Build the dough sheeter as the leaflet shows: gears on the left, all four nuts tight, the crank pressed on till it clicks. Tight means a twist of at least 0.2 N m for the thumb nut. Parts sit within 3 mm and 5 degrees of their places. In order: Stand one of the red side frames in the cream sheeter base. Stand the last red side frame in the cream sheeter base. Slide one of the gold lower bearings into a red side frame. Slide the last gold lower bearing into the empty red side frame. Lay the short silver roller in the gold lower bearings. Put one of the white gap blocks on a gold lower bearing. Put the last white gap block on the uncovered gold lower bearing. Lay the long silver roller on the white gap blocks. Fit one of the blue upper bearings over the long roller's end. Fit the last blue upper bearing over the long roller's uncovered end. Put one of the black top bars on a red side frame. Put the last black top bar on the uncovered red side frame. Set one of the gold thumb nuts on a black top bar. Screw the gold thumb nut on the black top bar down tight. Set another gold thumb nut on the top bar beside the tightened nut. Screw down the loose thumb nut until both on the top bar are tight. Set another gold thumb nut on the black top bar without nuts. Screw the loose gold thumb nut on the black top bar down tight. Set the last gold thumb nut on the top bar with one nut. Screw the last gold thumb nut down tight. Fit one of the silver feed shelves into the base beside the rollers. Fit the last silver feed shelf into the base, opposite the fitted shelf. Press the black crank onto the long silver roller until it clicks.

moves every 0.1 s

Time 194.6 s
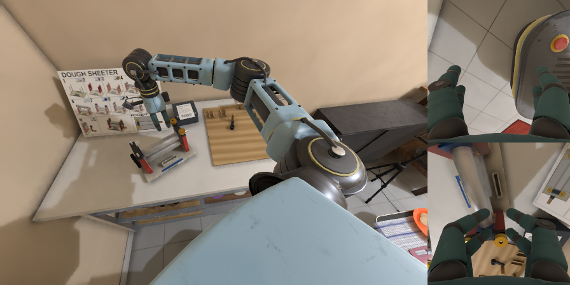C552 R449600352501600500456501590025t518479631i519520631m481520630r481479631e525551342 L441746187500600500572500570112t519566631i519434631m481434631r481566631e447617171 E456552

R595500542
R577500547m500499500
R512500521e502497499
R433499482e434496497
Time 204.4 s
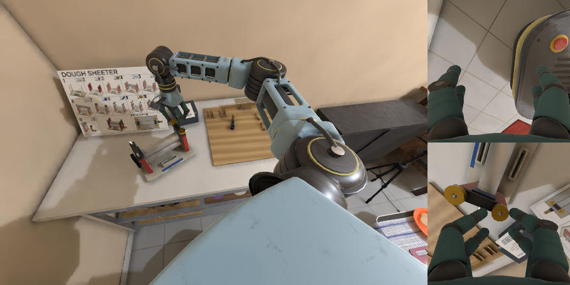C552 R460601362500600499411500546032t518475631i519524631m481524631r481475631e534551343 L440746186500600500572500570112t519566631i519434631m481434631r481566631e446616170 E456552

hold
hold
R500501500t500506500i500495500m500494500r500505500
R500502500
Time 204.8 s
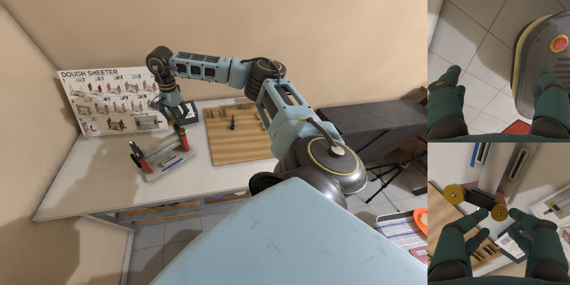C552 R460602362500600499411500545027t518479631i519522631m481522631r481478631e534551343 L440746186500600500572500570112t519566631i519434631m481434631r481566631e446616170 E456552

R500502500t500506500i500495500m500494500r500505500
Rt500506500i500499500m500494500r500505500
Rt500501500m500494500r500505500
Rm500494500r500505500
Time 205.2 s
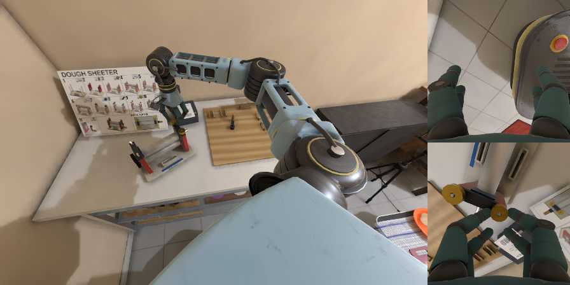C552 R460602362500600499411500545023t518482632i519521631m481515631r481483631e534551343 L440746187500600500572500570112t519566631i519434631m481434631r481566631e446616170 E456552

Rm500494500r500505500
Rm500494500r500505500
Rm500494500r500505500
R501500499500504500500m500494500r500505500
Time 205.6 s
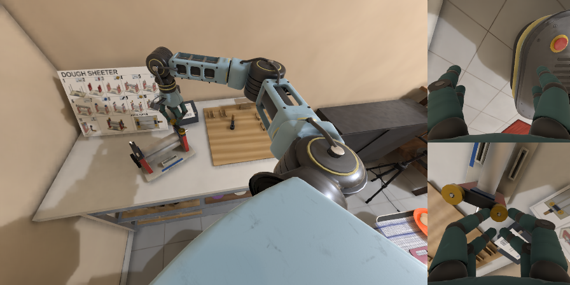C552 R460602362500600499411500545023t518481632i519521631m481508631r481489631e534551343 L440746187500600500572500570112t519566631i519434631m481434631r481566631e446616170 E456552

R503500498500521500500r500505500
R505500496500540500500r500505500
R507500493500556500500t500506498i500492498m500493497r500506497
R507499491500563500500t500516494i500479492m500480489r500519490
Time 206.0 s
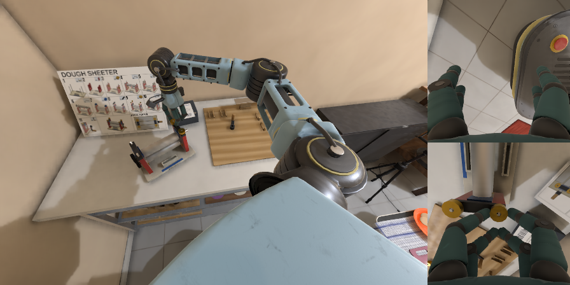C552 R461602361500600499436500577021t518482631i519520631m481505631r481493631e535552343 L440746186500600500572500570112t519566631i519434631m481434631r481566631e446616170 E456552

R505499490500566500500t500524489i500467483m500469478r500529480e507497500
R503499489500566500500t500525488i500464480m500467475r500532477
R502499490500561500500
R501499491500555500500t501524488
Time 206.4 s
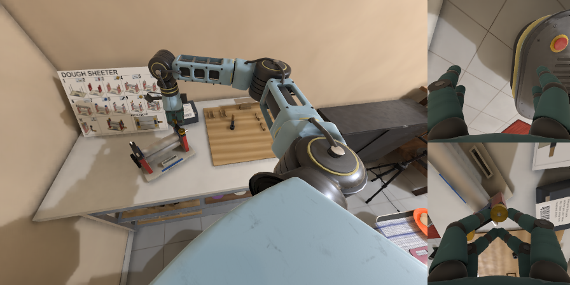C552 R462603358500600500500500600018t518483631i519518631m481503631r481494630e537551343 L440746186500600500572500570112t519566631i519434631m481434631r481566631e446617170 E456552

R499499492500550500500
R498499492500548500500
R497499492500547500500
R497499493500547500500
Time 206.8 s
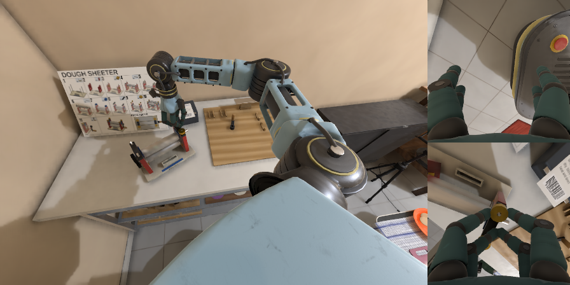C552 R462603355500600500550500587018t519484631i519518631m481503631r481494630e537552343 L440746187500600500572500570112t519566631i519434631m481434631r481566631e446617170 E456552

R496499494500546501500
R495498494500546501500
R495498495500546501500
R494498496500546500500
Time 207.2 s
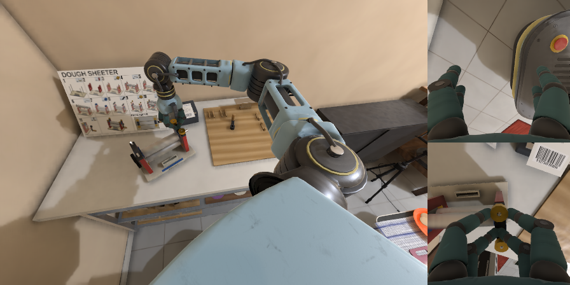C552 R460603354500600500582500557018t519483631i519518631m481503631r481494630e536552343 L440746187500600500572500570112t519566631i519434631m481434631r481566631e446617170 E456552

R494499497500546500500e493497499
R494499497500544500500
R496498498500533500500
hold
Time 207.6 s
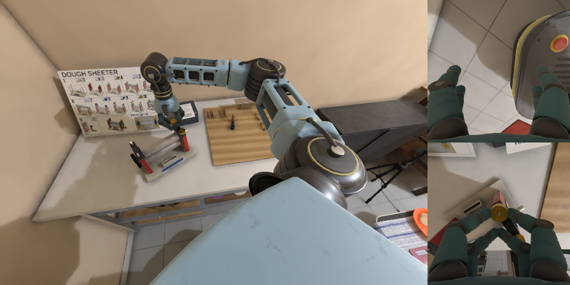C552 R458603353500600500599500511018t519484631i519518631m481503631r481494630e534551343 L440746186500600500572500570112t519566631i519434631m481434631r481566631e446617170 E456552

hold
hold
hold
hold
R499499499501511501500
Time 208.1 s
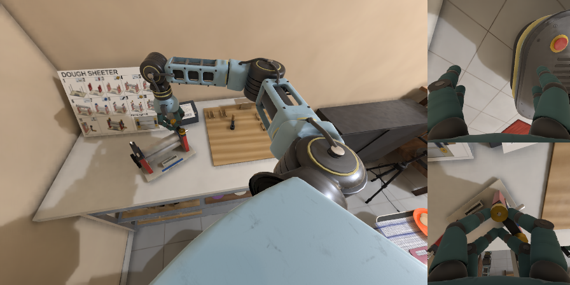C552 R458603353500600500600500507018t519483631i519518631m481503631r481494630e534551342 L440746186500600500572500570112t519566631i519434631m481434631r481566631e446617170 E456552

R498499499501522501500
R496499500500532500500
R495498500500536500500
R495498501500537500500
